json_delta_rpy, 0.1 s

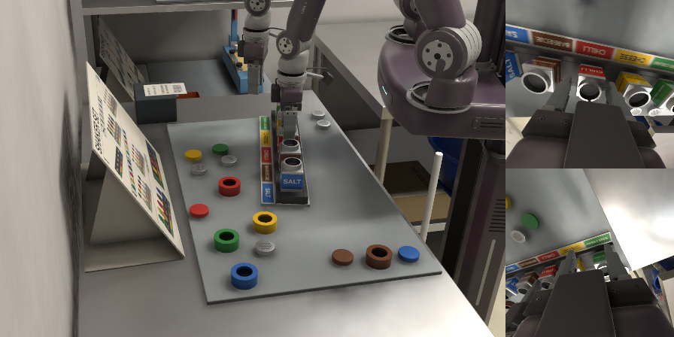R 452 -154 135, 0 1 -100, -10 -100 -1, 54. L 361 6 90, 1 0 -100, 7 -100 0, 66. Base. Camera 377 1403 796, 4 -86 -51, -100 -6 2

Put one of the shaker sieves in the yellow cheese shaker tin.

{"right": {"position": {"x": 1.9, "y": 9.3, "z": 0.9}, "rotation": {"roll": -0.3, "pitch": -0.4, "yaw": 1.0}}, "left": {"position": {"x": -1.0, "y": 15.3, "z": 15.4}, "rotation": {"roll": -0.1, "pitch": -0.2, "yaw": -1.0}, "grip": 0.57}}
